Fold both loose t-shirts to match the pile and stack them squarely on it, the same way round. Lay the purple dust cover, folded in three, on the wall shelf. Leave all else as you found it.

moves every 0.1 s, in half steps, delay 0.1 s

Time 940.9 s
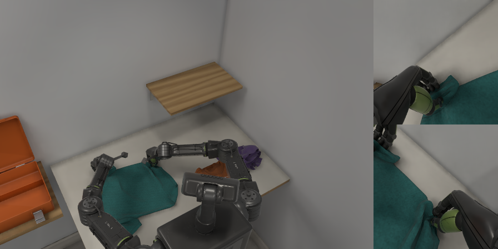C545 R475858534500600500446500584000t513542624i520554626m504553626r487547622l473549609e563795502 L413859518500600501553501416022t515469624i521433625m504432625r487433622l473431609e426795422

Lt500509501i500496501r500497500
L501506496t500509501i500496501
Lt500508501
Lt500502500i500499500m500499500r500504500l500505500
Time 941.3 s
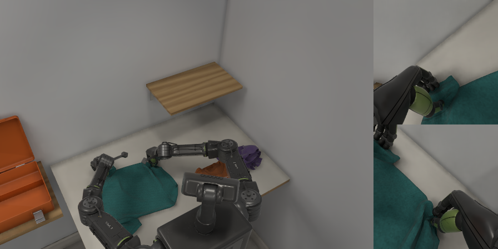C545 R475858534500600500446500584000t513542624i520554626m504553626r487547622l473549609e563795502 L413859518500600500554500416031t515476624i521430626m504430625r487430622l472427609e426795422

Lt501494499i500503499m500501499r500506500l500507500
Lt501488498i500506499m500503499
L501506496t502483496i500509498m500504499
Lt502483495i500509498m500504499
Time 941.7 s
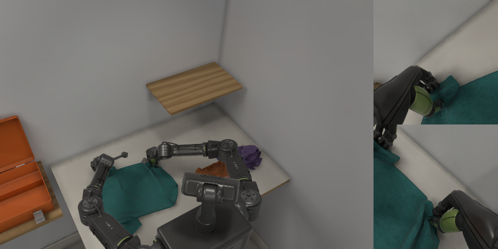C545 R475858534500600500446500584000t513542624i520554626m504553626r487547622l473549609e563795502 L413859518500600500554500416023t515470623i521433625m504432624r487435622l472433609e426795422

Lt501487496i500507498m500504499r500502500l500501500
L501504496i500505499m500503500l500502500
L501504496t500498500i500502500r500503500
L501506496t500501501l500502500
Lt500503502i500500501r500503500l500502500
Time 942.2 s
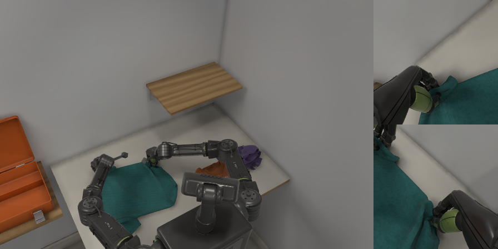C545 R475858534500600500446500584000t513542624i520554626m504553626r487547622l473549609e563795502 L413860518500600500553501415006t516459621i521441623m504437623r487438622l472436609e426795422

hold
Lt500499500i500501500m500501500l500502500
Lt500496499i500502499m500502500r500502500
Lt501491497i500505499m500504500l501502500
Lt501491497i500505499
Lt501491497i500505499r500501500
Lt501491497i500506499m500503500r500502500l500502500
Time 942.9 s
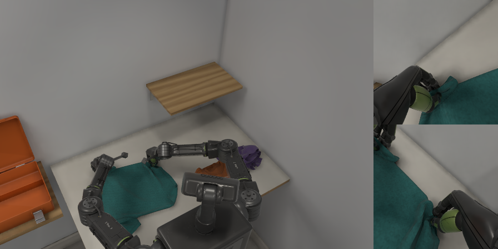C545 R475858534500600500446500584000t513542624i520554626m504553626r487547622l473549609e563795502 L413859518500600501554501416002t516458621i521442624m504440624r487442622l473440609e426795422

L501508496
Lt501490496i499507498m500503499r500502500l500502500
Lm500503499r500502500l500502500
L501506496t501489496i499507498m500503499
hold
hold
L501508496t501488495i500508497m500503499r500501500l500501500
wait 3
R504498501 L501500496
R505490505 L501492494
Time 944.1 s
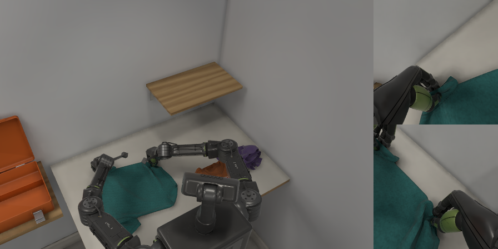C545 R475858534500600500446500584000t513542624i520554626m504553626r487547622l473549609e563795502 L413859518500600501554501416001t516458622i521443624m504442624r487445622l472443609e426795422

R504480509 L501482496
R504474511 L501474496500498500500r500501500
R503480513502500500500 L501476496
R505490515 L501486494502500500500
